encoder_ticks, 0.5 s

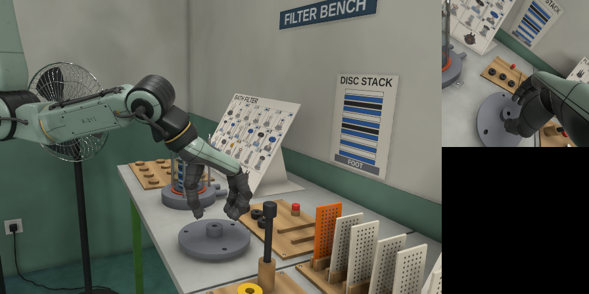R joints 12 1 103 22 -75 -37, 562 -12 69, 0 0 -100, 91 42 0, 46, tips 20 23 148, 27 88 150, 5 88 149, -16 89 145. Torso joints 769. Base. Camera 657 -651 353, -13 97 -23, 99 13 1
2187,2063,3221,2300,1200,1625,46,20,23,148,27,88,150,5,88,149,-16,89,145,769,0,0,2048

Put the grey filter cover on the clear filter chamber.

2187,2057,3165,2307,1258,1600,40,20,27,148,27,83,150,5,83,149,-16,84,145,769,0,0,2048
